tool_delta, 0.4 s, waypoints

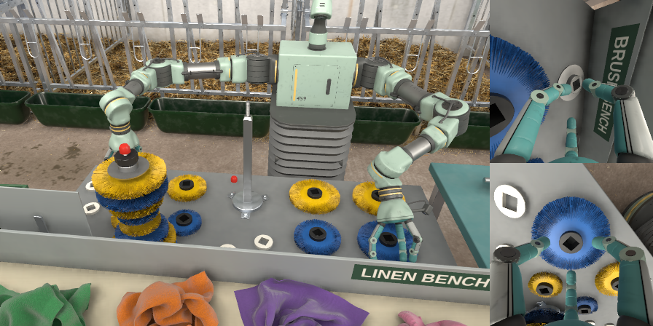R -393 735 1034, 0 100 0, 99 0 12, 74, tips 0 -45 147, 39 22 147, -39 22 147. L 409 751 660, 11 69 -71, 48 -66 -57, 57, tips 0 29 147, 7 -4 147, -63 -36 146. Base. Camera 807, 0 57 82, 100 0 0

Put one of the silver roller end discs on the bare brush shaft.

R500500500500500500501t500500500i500500500m500500500 L499520556503493504500t500500500i500500500m500500500 B500500500
